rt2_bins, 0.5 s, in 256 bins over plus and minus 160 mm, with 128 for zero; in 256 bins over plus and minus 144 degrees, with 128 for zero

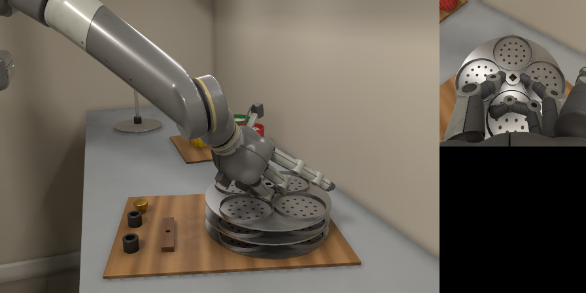R 642 -506 102, 63 31 -71, 44 -90 0, 24, tips 0 -25 176, 30 127 155, 0 23 176, -30 -25 119. Base. Camera 277 -1125 434, 37 87 -33, 92 -39 -1

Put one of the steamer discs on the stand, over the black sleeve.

0 125 161 153 128 128 133 239 128 128 128 128 128 128 128 128 128 128 128 128 128 128 128
